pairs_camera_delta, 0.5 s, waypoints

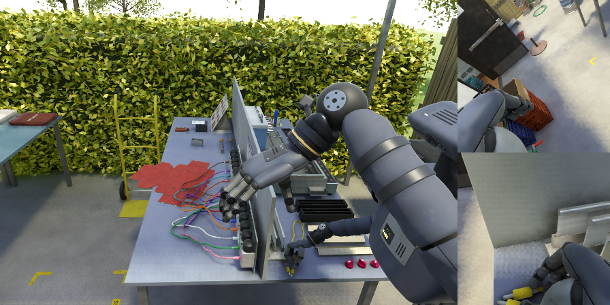R 283 511 1356, -31 94 -14, -89 -23 40, 8, tips 15 31 124, 15 63 126, 6 44 74, -10 40 66, -22 39 59. L 55 99 537, -4 89 45, 100 1 7, 96, tips 15 12 123, 21 -106 124, 4 -106 125, -13 -107 122, -28 -104 102. Base. Camera 1081, 4 -89 -45

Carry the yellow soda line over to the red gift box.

R: position x=-2 y=+14 z=+3 rotation rx=+0.0 ry=+0.2 rz=+0.0 thumb thumb_x=+0 thumb_y=+0 thumb_z=+0 index index_x=+0 index_y=+0 index_z=+0 middle middle_x=+0 middle_y=+0 middle_z=+0 ring ring_x=+0 ring_y=+0 ring_z=+0 little little_x=+0 little_y=+0 little_z=+0 | L: position x=-1 y=+0 z=+0 | base forward=+0 left=+0 turn_left=+0.0
